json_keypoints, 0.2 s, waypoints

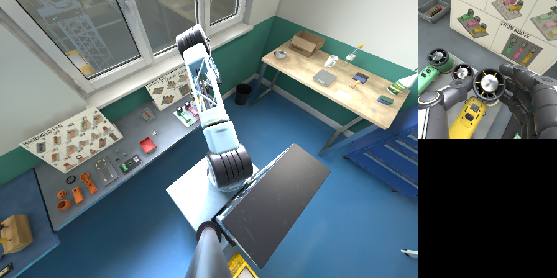R 771 -362 136, 61 34 -71, 51 -86 3, 51, tips 0 -36 175, 30 28 177, 0 39 179, -30 34 178. Camera -11 159 1025, 36 -32 -88, -67 -75 0
{"arm": {"points": [697.2, -403.2, 221.2, 752.2, -331.5, 134.5, 789.0, -392.8, 136.6], "thumb": [0.0, -35.6, 175.1], "index": [30.3, 28.5, 177.0], "middle": [0.0, 39.2, 178.6], "ring": [-30.3, 33.6, 178.1]}}

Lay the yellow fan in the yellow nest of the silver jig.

{"arm": {"points": [698.1, -411.0, 199.2, 756.8, -346.8, 111.7, 785.2, -396.2, 113.1], "thumb": [0.0, -11.8, 168.1], "index": [30.3, 21.9, 175.6], "middle": [0.0, 19.5, 174.4], "ring": [-30.3, 19.6, 174.9]}}
